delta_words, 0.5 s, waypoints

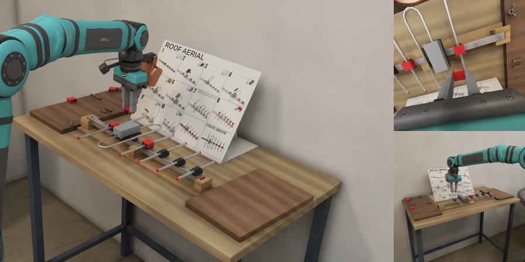R -160 611 1454, 0 100 1, -69 -1 73, 26. Camera 731, 3 42 91, 100 -8 0

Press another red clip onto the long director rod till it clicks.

R right 89 down 3 near 131 tipnear 1 ccw 3 close 11
